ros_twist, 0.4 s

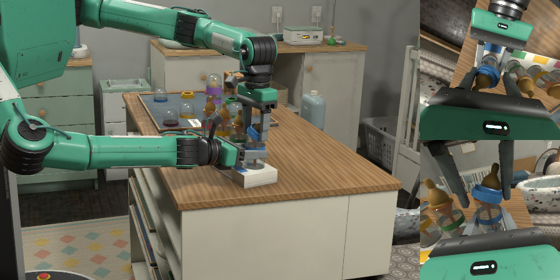R 746 43 917, 66 74 -14, 75 -66 0, 49. L 742 39 967, -1 0 -100, -79 62 0, 62. Base. Camera 1116 -1316 1385, -33 90 -30, 94 35 1

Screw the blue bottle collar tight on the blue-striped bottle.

right_twist: {linear: {x: 0.000, y: 0.000, z: 0.000}, angular: {x: 0.00, y: 0.00, z: 0.00}}
right_gripper: {position: 0.040}
left_twist: {linear: {x: 0.000, y: 0.000, z: -0.002}, angular: {x: 0.02, y: 0.01, z: 0.01}}
left_gripper: {position: 0.022}
cmd_vel: {linear: {x: 0.000, y: 0.000}, angular: {z: 0.000}}
